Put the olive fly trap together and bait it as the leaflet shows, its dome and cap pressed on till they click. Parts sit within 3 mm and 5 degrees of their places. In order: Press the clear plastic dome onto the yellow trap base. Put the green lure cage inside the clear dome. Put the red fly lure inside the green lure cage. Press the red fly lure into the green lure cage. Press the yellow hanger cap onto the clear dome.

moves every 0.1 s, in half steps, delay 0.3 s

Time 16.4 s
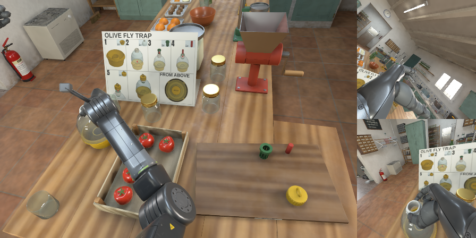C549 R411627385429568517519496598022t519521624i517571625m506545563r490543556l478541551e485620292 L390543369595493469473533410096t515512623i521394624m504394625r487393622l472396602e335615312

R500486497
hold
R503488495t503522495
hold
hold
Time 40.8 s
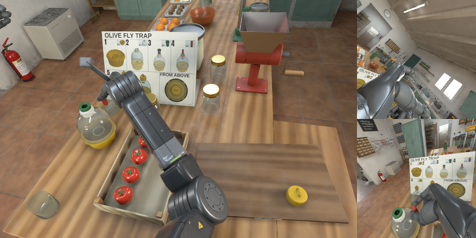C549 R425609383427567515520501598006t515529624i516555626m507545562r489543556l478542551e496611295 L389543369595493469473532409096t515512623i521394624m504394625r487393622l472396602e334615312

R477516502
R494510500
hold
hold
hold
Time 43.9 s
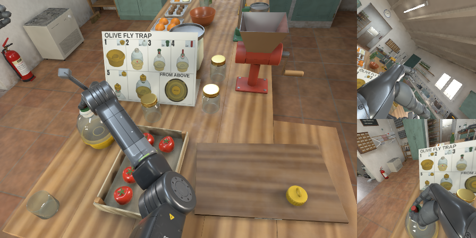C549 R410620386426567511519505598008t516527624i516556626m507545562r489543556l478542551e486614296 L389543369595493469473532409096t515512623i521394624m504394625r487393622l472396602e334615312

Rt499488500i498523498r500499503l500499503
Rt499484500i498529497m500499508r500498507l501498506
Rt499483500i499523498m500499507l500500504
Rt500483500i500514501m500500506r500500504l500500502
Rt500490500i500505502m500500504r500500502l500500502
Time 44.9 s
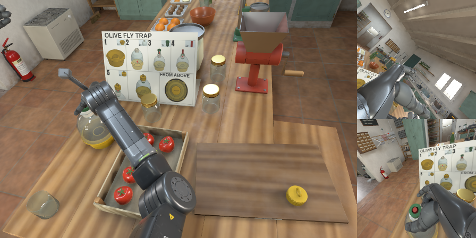C549 R410620386426567511519505598052t515500624i514592626m507543574r490541565l478540558e486614295 L389543369595493469473532409096t515512623i521394624m504394625r487393622l472396602e334615312

R585470467l500499501e571504480
R602484455500506500500e584514465
R608496449500512500500e585520454
R605508446500514500500
R606514445500516500500
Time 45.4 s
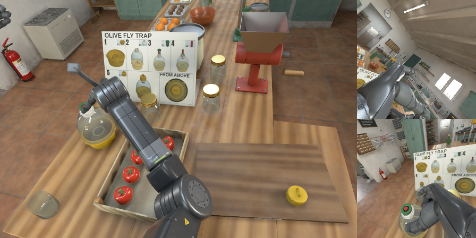C549 R426614380427567513522505597057t515498624i514596625m507543574r490541566l479539559e499615291 L389543369595493469473532409096t515512623i521394624m504394625r487393622l472396602e334615312

R605516446499516499500
R604518445499516499500
R604520445500518500500
R604520445500520500500
R605518446499520499500
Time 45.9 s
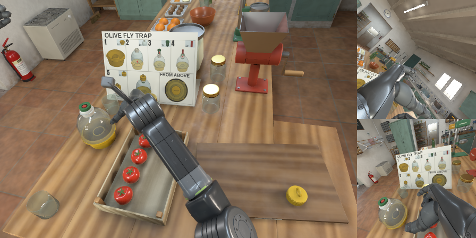C549 R452617367430567523535505593057t515498624i514596625m507543574r490541566l478539560e518621275 L389543369595493469473532409096t515512623i521394624m504394625r487393622l472396602e334615312

R604518445500520497500e563494414
R604520445501520499500
R602520446501520499500
R601520448500520500500
R601518448499520499500
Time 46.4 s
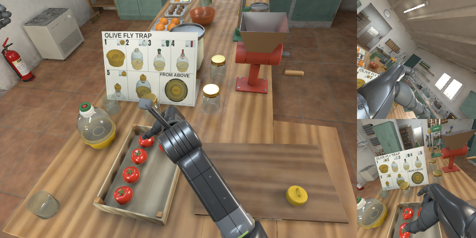C549 R481623353436568537553503585057t515498624i514596625m507543574r490541566l478539560e533622253 L390543369595493469473532409096t515512623i521394624m504394625r487393622l472396602e334615312

R602518446499522499500
R602518446500522497500e541454405
R599520446501522499500
R599518446501520499500
R601518448500520500500
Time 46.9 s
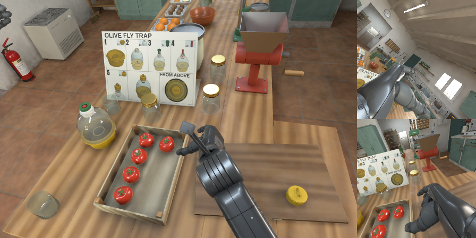C549 R507628340445569548568503573057t515498624i514596625m507543574r490541566l478539560e544615229 L390543369595493469473532409096t515512623i521394624m504394625r487393622l472396602e334615312

R602518446499520499500
R599520449499520499500
R598520447500520497500
R598520447500520497500
R602520446500518497500
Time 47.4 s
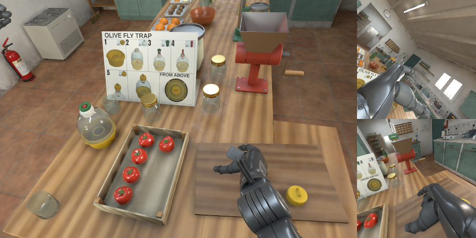C549 R530633328454569556578502562057t515498624i514596625m507543574r490541566l478539560e550599209 L390543369595493469473532409096t515512623i521394624m504394625r487393622l472396602e335615312

R601520448499518499500
R601522448500516500500
R599524452500516500500e486500467
R599528455500514497500e494488476
R591536464
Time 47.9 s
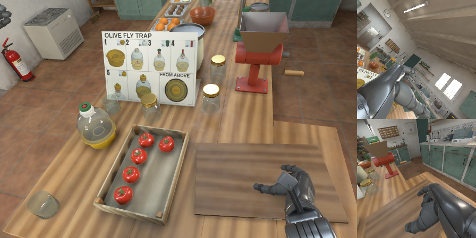C549 R556638315464569563587501549057t515498624i514596625m507543574r490541566l478539560e545600195 L390543369595493469473533409096t515512623i521394624m504394625r487393622l472396602e334615312

R579544475500504500500
R551544492
R522540504
R501524510
R497510505
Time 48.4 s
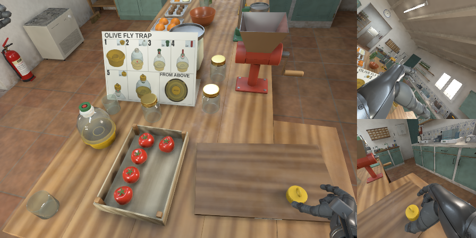C549 R577648307468569565590501543057t515498624i514596625m507543574r490541566l478539560e546595194 L390543369595493469473533409096t515512623i521394624m504394625r487393622l472396602e334615312

hold
hold
hold
hold
hold
R496498501
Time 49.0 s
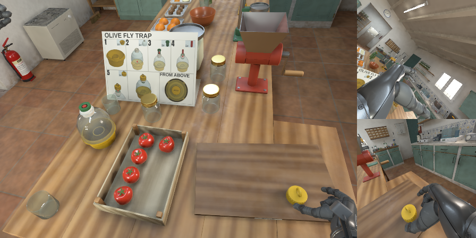C549 R578652309468569565590501543057t515498624i514596625m507543574r490541566l478539560e547596196 L390543369595493469473532409096t515512623i521394624m504394625r487393622l472396602e334615312

R494498503
hold
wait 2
R494512508t500505500i500495500
R489526518
R486536523t500505500i500495500
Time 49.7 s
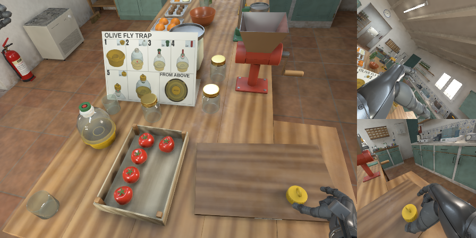C549 R578652309468569565590501543057t515498624i514596625m507543574r490541566l478539560e547596196 L390543369595493469473532409096t515512623i521394624m504394625r487393622l472396602e334615312

R486534523500500497500t500504500i500495500
R488532519t500505500i500495500
R491524514i500495500
R494512508t500504500i500495500
Rt500504500i500495500
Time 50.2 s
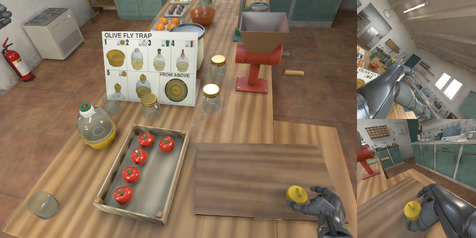C549 R575660314469569565590500543045t515505624i515587625m507543574r490541566l478539560e545605200 L390543369595493469473532409096t515512623i521394624m504394625r487393622l472396602e334615312

Rt500504500i500495500
Rt500504500i500495500
Rt500504500i500495500
Ri500495500
Rt500499500i500499500
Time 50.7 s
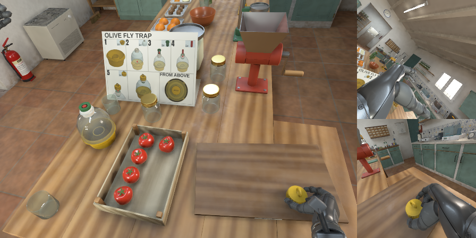C549 R575662315469569565590500543035t515511624i515580625m507543574r490541566l478539560e545607201 L390543369595493469473532409096t515512623i521394624m504394625r487393622l472396602e334615312

Rt501510499i502490499m500500499r500500499l501500499
Rt502522497i503479496m500500497r500500497l501500497
Rt502530494i503472493
Rm500500497r500500497l501500497
Rt502530493i504471492m500500497r500500497l501501497
Rm500500497
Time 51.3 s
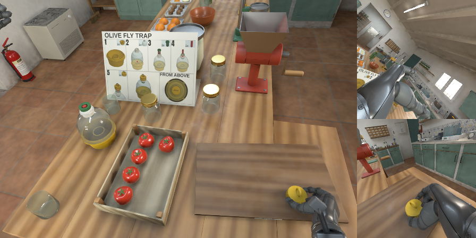C549 R575662315469569565590500543029t515515624i515575625m507543572r490541563l479539557e545607201 L390543369595493469473532409096t515512623i521394624m504394625r487393622l472396602e334615312

R496486501m500500497r500500497l500500498
R491464502i502471491m500500497l500500498
R472444511500498500500m500500497r500501497l500500498
R442436522500494500500e503490497
R416438535500488500500t504529493m500500497r500501498l500501499
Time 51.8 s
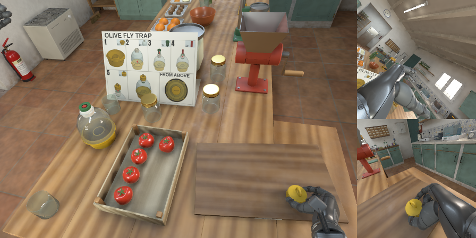C549 R574658316469569565590500543029t514516624i515575625m507543567r490540559l479540553e545606201 L390543369595493469473532409096t515512623i521394624m504394625r487393622l472396602e334615312

R400446541500484500500
R394456544500482500500
R391464546500482500500m500501499r500501499l500501499
R391468546500482500500
R390468548501480501500
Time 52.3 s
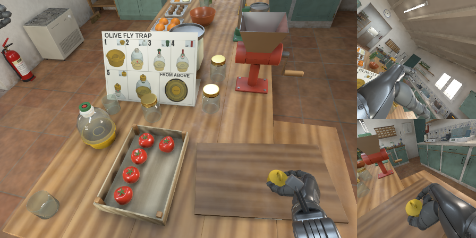C549 R552645325462570561585500553029t516516624i514575625m507543563r490541557l478541552e545607203 L390543369595493469473532409096t515512623i521394624m504394625r487393622l472396602e334615312

R393470545501480501500
R393470545500478500500
R391470543500478500500
R391468546500478500500t501529493m500501500r499501499e486530574
R391470546500478500500e481532578
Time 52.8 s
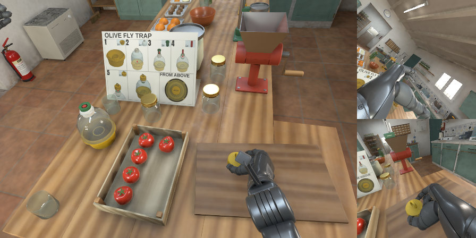C549 R527639336453569555576500565029t516516624i514575625m507544563r490542556l478541551e544614216 L390543369595493469473532409096t515512623i521394624m504394625r487393622l472396602e334615312

R391470546501478499500e474532582
R391470543501478501500
R393468545501478501500
R393470545500478500500
R394472544500478500500
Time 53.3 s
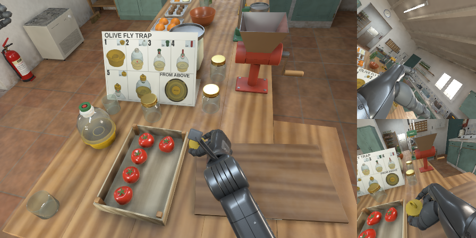C549 R499631347444569545562500578029t515516624i514575625m507545563r489543556l478541551e539622236 L390543369595493469473532409096t515512623i521394624m504394625r487393622l472396602e335615312

R394470544500478500500
R393470545500480500500
R390468545500480500500
R393470545501480501500
R393470545501480501500e442484582
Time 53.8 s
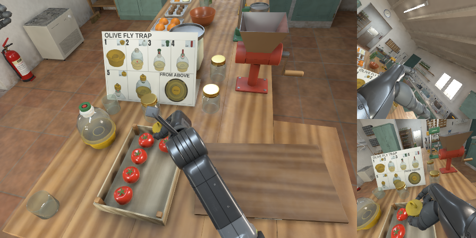C549 R472625359436569533546500589029t515516624i514575625m507545563r489543556l478541551e527626259 L390543369595493469473532409096t515512623i521394624m504394625r487393622l472396602e334615312

R394470544503482500500
R394470544501484499500
R394470544500484500500
R393470545500486500500
R391474543501488501500
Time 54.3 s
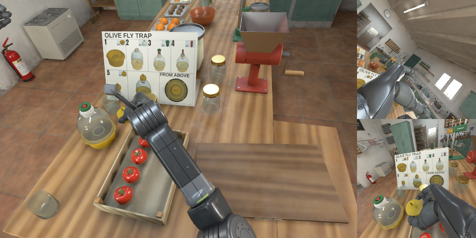C549 R444618371431569522530500595029t515516624i514575625m507545563r489543556l478541551e511622280 L390543369595493469473532409096t515512623i521394624m504394625r487393622l472396602e334615312

R397480541501492501500
R404488537
R426500528e439478528
R452514519
R478518509
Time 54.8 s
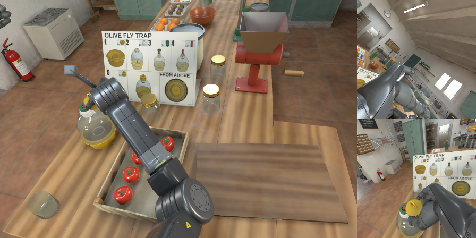C549 R418613382429569515521500598029t515516624i514575625m507545563r489543556l478541551e491615294 L389543369595493469473532409096t515512623i521394624m504394625r487393622l472396602e334615312

R493510501
hold
hold
hold
Rt501530493
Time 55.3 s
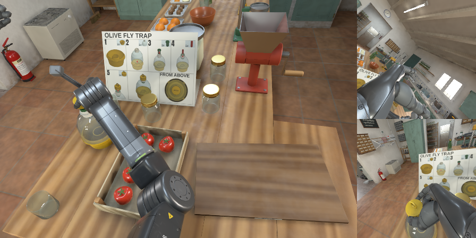C549 R410616385429569516522500598031t515515624i514575625m507545563r489543556l478541551e485614296 L390543369595493469473532409096t515512623i521394624m504394625r487393622l472396602e334615312

hold
R504496496
R507496496
R507498496
R504498496
hold
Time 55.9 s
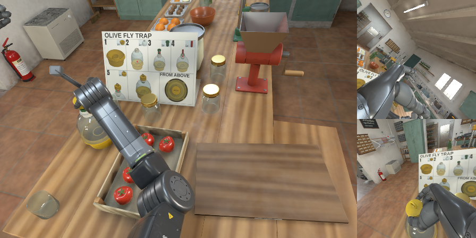C549 R411615385429569516522500598031t514515624i514576625m507545563r489543556l478541551e485614296 L389543369595493469473532409096t515512623i521394624m504394625r487393622l472396602e334615312

hold
R497506497
R495514497
R497520497
R500520497
R503522497
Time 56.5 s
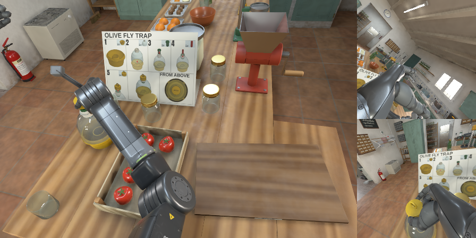C549 R411617385429569516522500598031t514515624i514576625m507545563r489543556l478541551e485615295 L389543369595493469473532409096t515512623i521394624m504394625r487393622l472396602e334615312

R503522497
R503520497
R500520497
R500520497
R500524497
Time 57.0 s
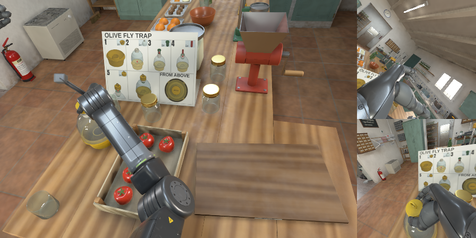C549 R410622385429569516522500598031t514515624i514576625m507545563r489543556l478541551e485617294 L389543369595493469473532409096t515512623i521394624m504394625r487393622l472396602e334615312

R501524499
hold
R500508497
R500496497
R499490499
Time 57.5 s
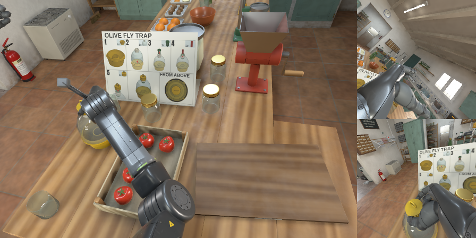C549 R411624385428568517521499598031t517514624i515575625m507545563r489543556l478541551e485618293 L390543369595493469473533409096t515512623i521394624m504394625r487393622l472396602e335615312

R500486497
R502486496
hold
hold
hold
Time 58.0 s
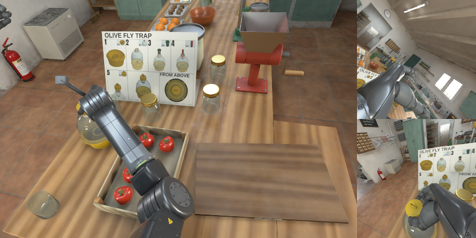C549 R410623385429569516522500598031t513515624i514576625m507545563r489543556l478541551e485617294 L389543370595493469473532409096t515512623i521394624m504394625r487393622l472396602e334615312

hold
hold
hold
hold
hold
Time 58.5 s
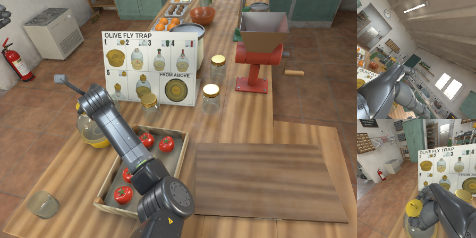C549 R410622385429569516522500598031t513515624i514576625m507545563r489543556l478541551e485617294 L389543369595493469473532409096t515512623i521394624m504394625r487393622l472396602e334615312

hold
hold
hold
hold
R503502497t501516498i502484497
